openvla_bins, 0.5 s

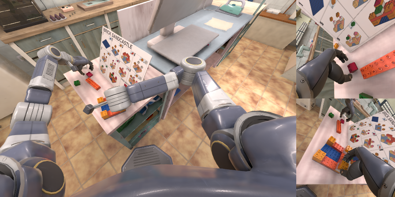R -154 30 532, 0 54 84, -42 -76 49, 25, tips 15 26 124, 24 66 125, 7 67 125, -10 42 56, -22 41 51. L -434 -196 711, -20 40 89, -56 70 -45, 48, tips 15 -15 124, 24 -78 125, 7 -78 125, -10 -40 66, -22 -39 60. Base. Camera 1389, 0 -54 -84

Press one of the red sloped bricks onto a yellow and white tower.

129 130 132 128 127 130 28 129 128 127 128 128 128 128 128 128 128 128 128 128 128 128 127 138 145 128 127 126 35 128 119 128 127 140 128 128 139 128 127 128 129 129 128 128 128 128 128
